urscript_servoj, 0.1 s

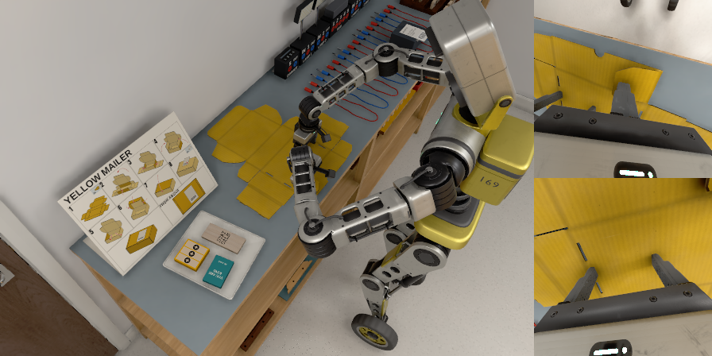R joints 82 4 -107 66 89 -71 67, 488 10 15, 2 0 -100, 6 100 0, 96. L joints 62 49 -80 106 82 -68 49, 401 136 31, -3 -34 -94, 7 94 -34, 0. Torso joints 470. Base. Camera 70 925 1184, 32 -50 -80, -85 -53 0
servoj([1.4297, 0.0696, -1.8593, 1.1489, 1.5453, -1.2355, 1.1691]) # right
rq_move(33) # right
servoj([1.0743, 0.8577, -1.4022, 1.8522, 1.4337, -1.1913, 0.8524]) # left
rq_move(255) # left
set_torso([0.470])
set_base([0.000, 0.000, 0.0000])

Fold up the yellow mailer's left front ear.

servoj([1.4014, 0.0676, -1.8694, 1.1401, 1.5451, -1.2156, 1.1679]) # right
rq_move(32) # right
servoj([1.1720, 0.8514, -1.3966, 1.8175, 1.4908, -1.2516, 0.8303]) # left
set_torso([0.467])
set_base([0.000, 0.000, 0.0001])
